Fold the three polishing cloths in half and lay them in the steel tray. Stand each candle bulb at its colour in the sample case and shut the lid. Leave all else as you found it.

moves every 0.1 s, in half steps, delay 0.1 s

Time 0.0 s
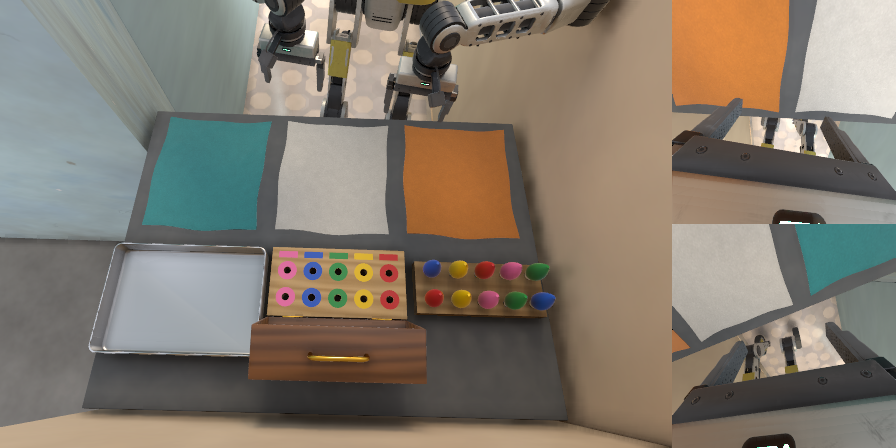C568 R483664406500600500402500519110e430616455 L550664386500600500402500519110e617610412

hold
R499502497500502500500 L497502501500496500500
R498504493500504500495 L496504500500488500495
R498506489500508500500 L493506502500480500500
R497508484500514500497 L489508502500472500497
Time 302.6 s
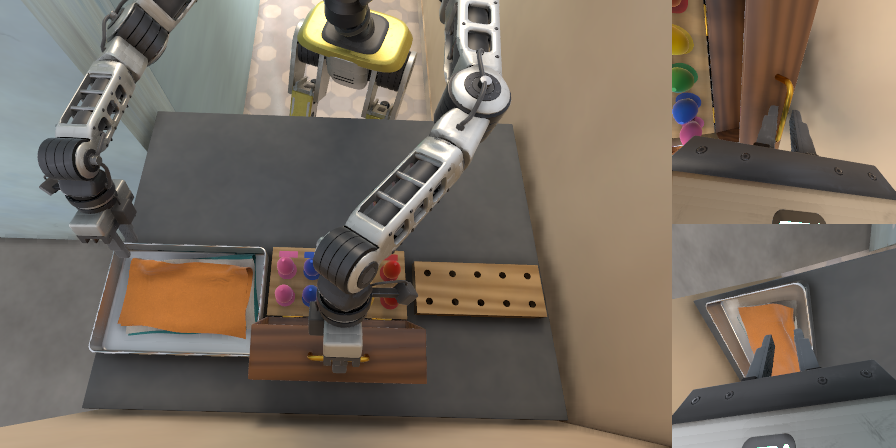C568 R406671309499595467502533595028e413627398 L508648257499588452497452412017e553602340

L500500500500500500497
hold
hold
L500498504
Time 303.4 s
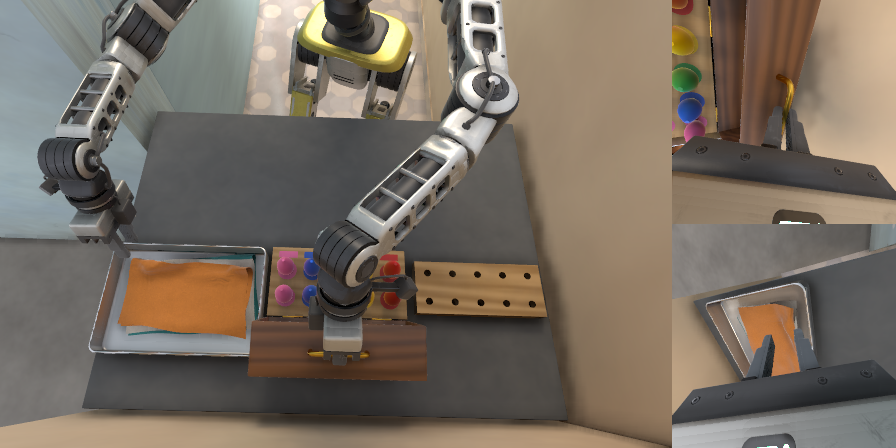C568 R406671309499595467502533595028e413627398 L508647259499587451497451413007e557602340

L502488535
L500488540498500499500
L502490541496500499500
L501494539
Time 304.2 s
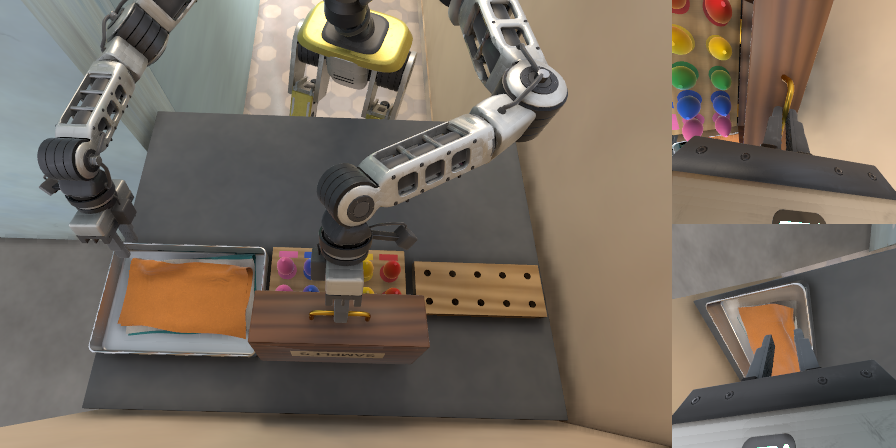C568 R406671309499595467502533595028e413627398 L508644274499585447497447415007e571600341

hold
hold
L501500509
L501500520500500500500e510494502
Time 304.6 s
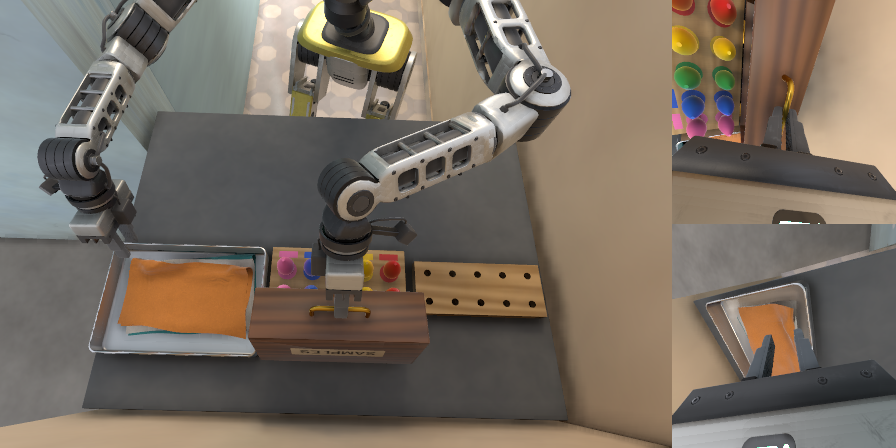C568 R406671309499595467502533595028e413627398 L508644275499585447497447415007e571600341

L502502530497500501500e516494502
L503504539e522496504
L502506546498500499500
L502510548496500499500
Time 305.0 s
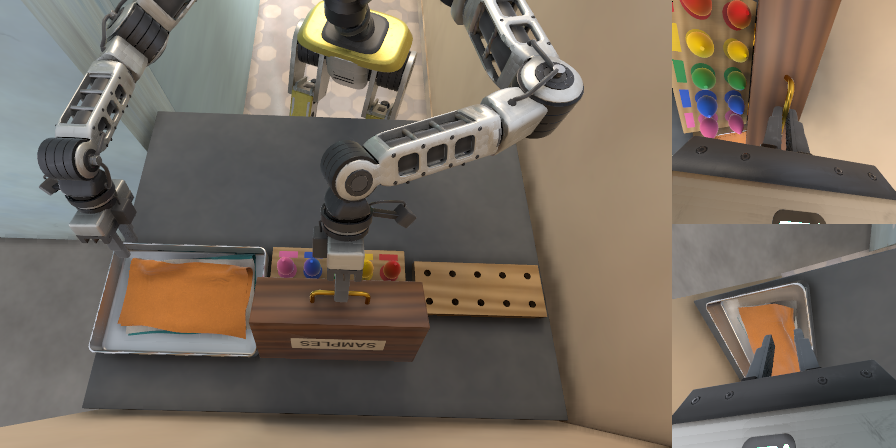C568 R406671309499595467502533595028e413627398 L508644283498584445498445416007e575599341

L502512548
L503516548498500499500
L502518546496500499500
L502522546496500499500
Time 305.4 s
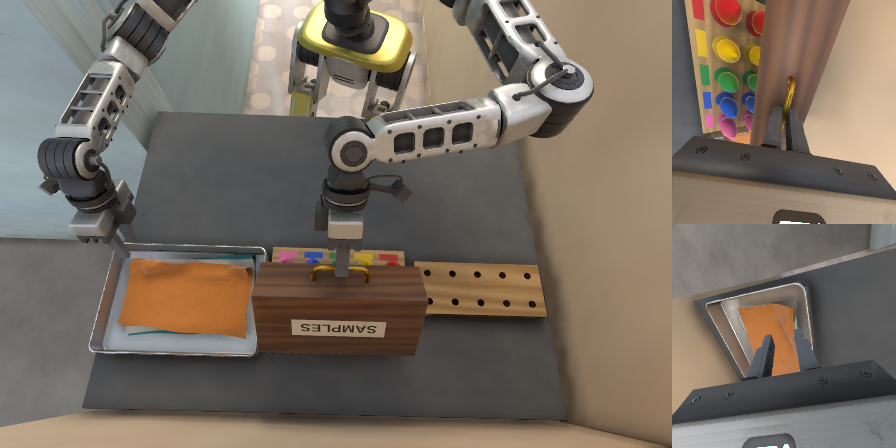C568 R406671309499595467502533595028e413627398 L509646293498582442498442418007e579599342

L503524544498502499500
L504528542498502499500
L503530539496500499500
L503532539496500499500
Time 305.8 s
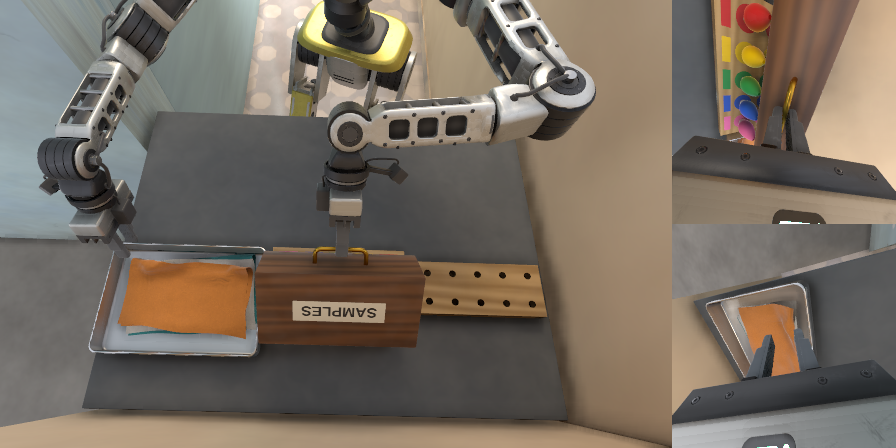C568 R406671309499595467502533595028e413627398 L509651303498580440498440420007e582602343

L503534537
L503536533498500499500
L503540531496500499508
L503542531496500499500
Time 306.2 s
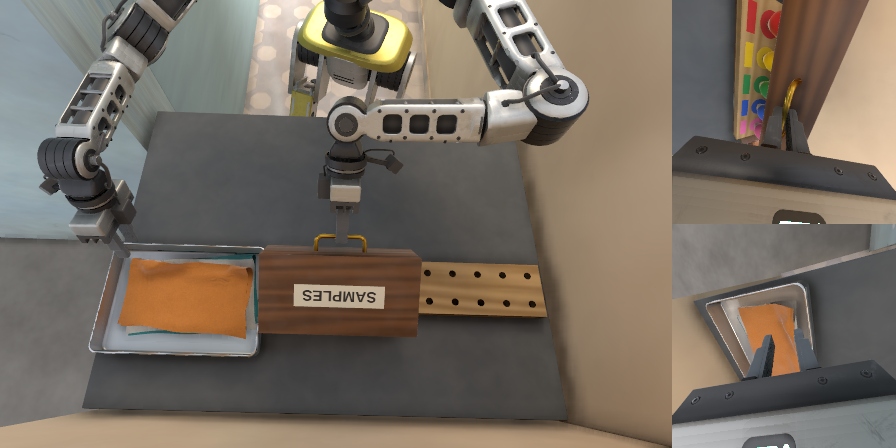C568 R406671309499595467502533595028e413627398 L509659311498578438498438422007e582605343

L504540525496500499500
L503538520
L502536518497500497500
L503534514497500497500
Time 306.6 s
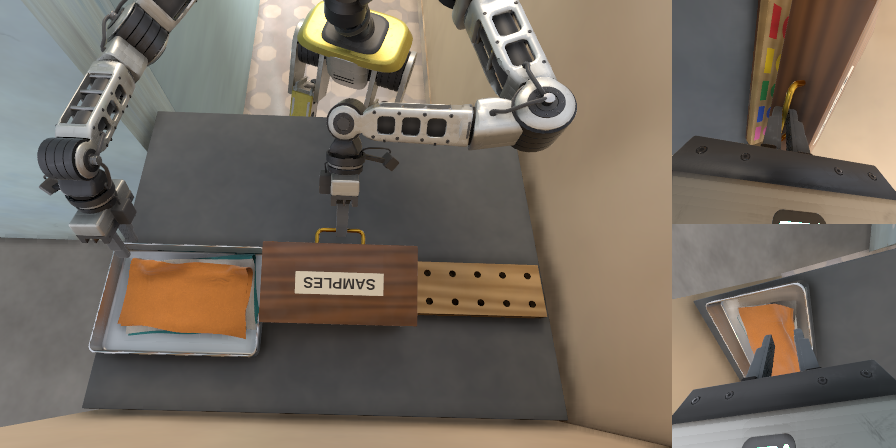C568 R406671309499595467502533595028e413627398 L509667316498577436499436423008e581610343

L502528511e492510499
L502524507498502499500e494506500
L502518505
L501512503499500497500
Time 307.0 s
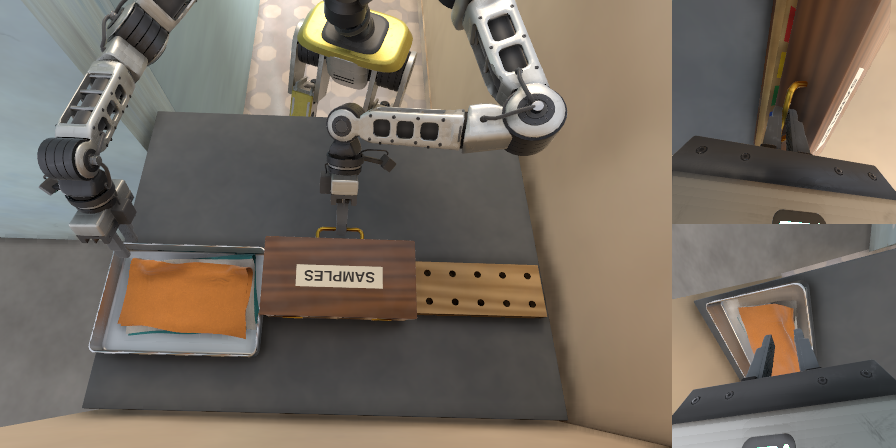C568 R406671309499595467502533595028e413627398 L509673319497575434498434425008e580613343

L502506501
hold
hold
L501504498
L502508501
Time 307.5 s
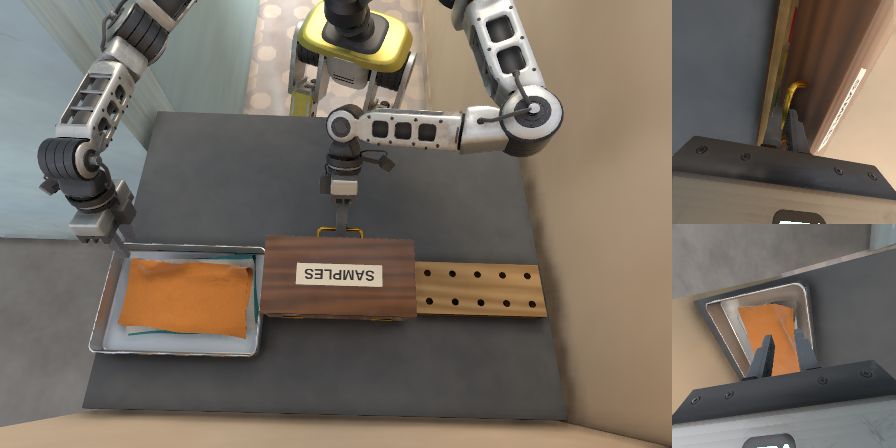C568 R406671309499595467502533595028e413627398 L510674319498575434498434425008e579614343

L502508501
L502508501
L502508501498500499500
L503508499
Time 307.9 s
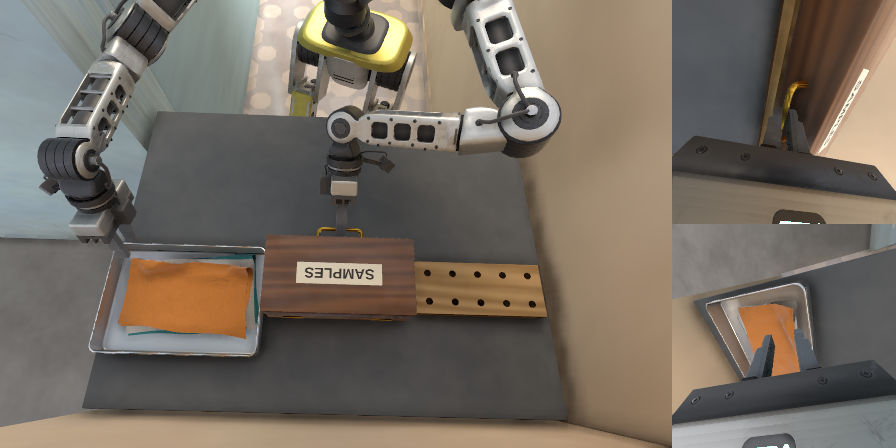C568 R406671309499595467502533595028e413627398 L510676320498575434498434425008e579615343

L501506498
L501504498499500497500
L501504498
hold
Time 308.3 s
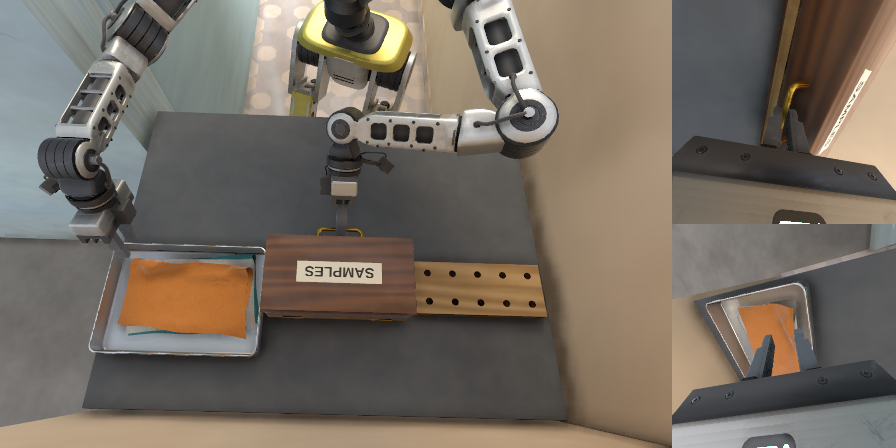C568 R406671309499595467502533595028e413627398 L510677320498575433499433426008e579616343

hold
hold
hold
hold
hold
hold
L501502498
hold
L501504498
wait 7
L501502498501502498510
L501500498501502498512
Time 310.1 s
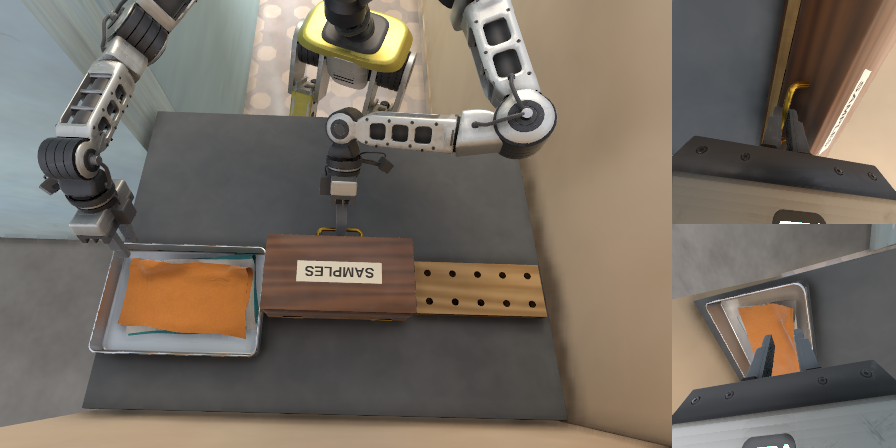C568 R406671309499595467502533595028e413627398 L510677320498574433499433426008e578616343

L500492504
R502498501500500500503 L501482515
R505486504503500499500 L499476519502500501500
R512470509504500500508 L499476519504500500510
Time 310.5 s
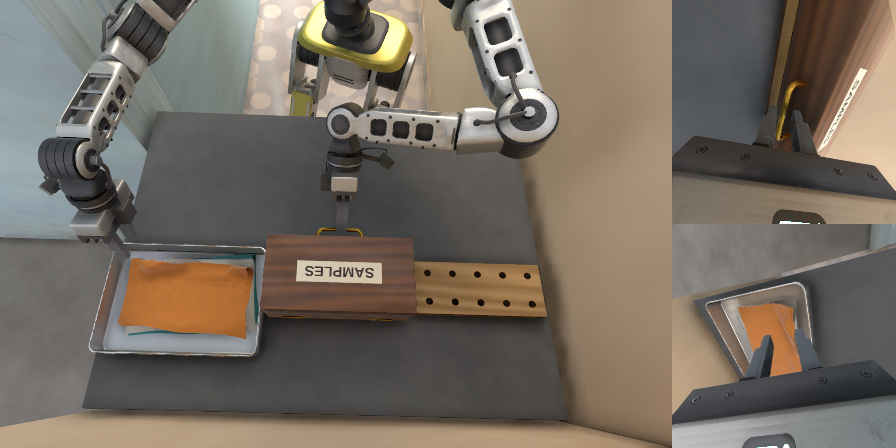C568 R406671309499595468502532595031e413627398 L510675322498574433497433426020e579615343

R522454510504500500500 L502466524509500499500
R530442511504500500512 L503456533515500501516
R536438511504502500500 L507448539519500501500
R541442509504502500513 L511446540524500498516
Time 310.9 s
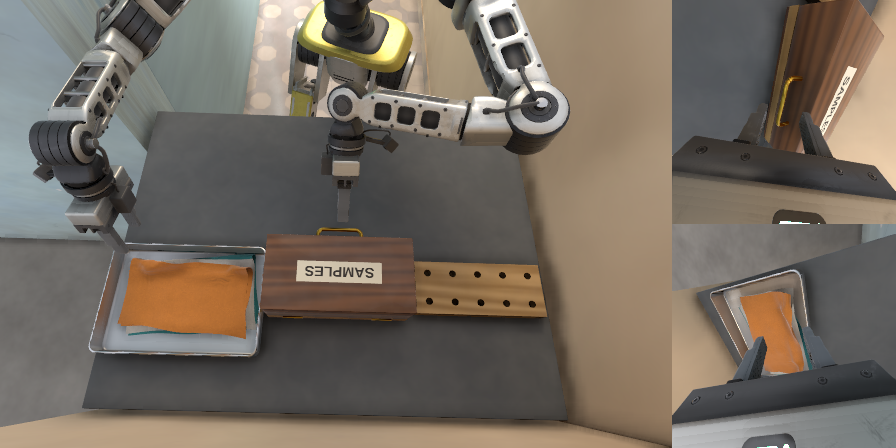C568 R411660311499596471502529596051e412624398 L510667328498580440498440420046e580612343

R547444505504500500500 L516442538526500499500
R550448504504498500506 L516442538524500498508
R542458503 L516450532520500499500
R532472501502500501500 L513464524515500499500
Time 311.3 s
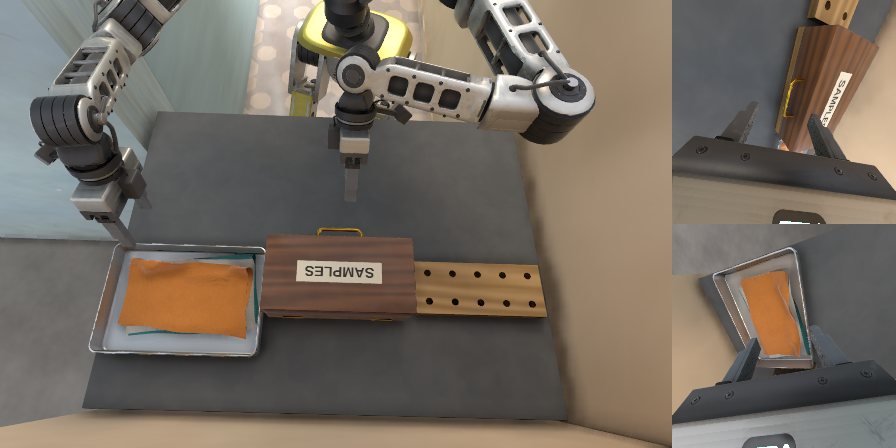C568 R421648312500596474502526596070e413619395 L514654337499589455497455411070e584605343

R517488500 L508480512
hold
hold
L498502499
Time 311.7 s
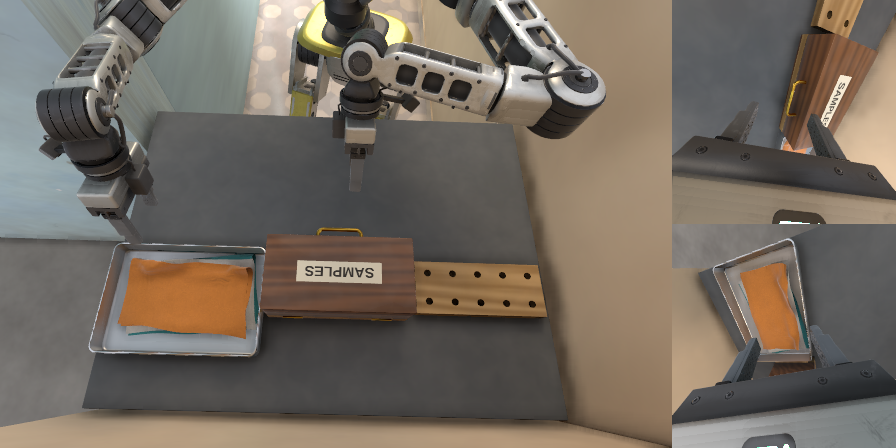C568 R424646313499597474502526597070e415617394 L515650339499591459497459409070e586602344

hold
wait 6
R500498500
hold
hold
